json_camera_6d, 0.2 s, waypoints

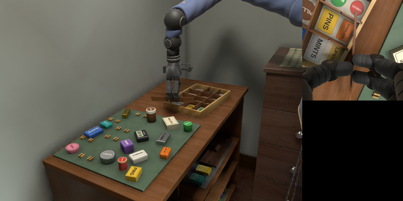R 114 -15 1286, 8 91 40, -28 40 -87, 0, tips 0 -11 158, 15 9 160, -15 9 160. Camera 597, -7 -91 -40
{"arm": {"position": [0.114, -0.015, 1.286], "rotation": [0.957, 0.044, -0.287, -0.280, 0.405, -0.871], "gripper": 0.000, "thumb": [0.000, -0.011, 0.158], "index": [0.015, 0.009, 0.160], "middle": [-0.015, 0.009, 0.160]}}

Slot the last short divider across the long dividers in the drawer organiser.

{"arm": {"position": [0.171, -0.018, 1.305], "rotation": [0.807, 0.159, -0.568, -0.583, 0.367, -0.725], "gripper": 0.000, "thumb": [0.000, -0.003, 0.153], "index": [0.015, 0.002, 0.156], "middle": [-0.015, 0.002, 0.156]}}
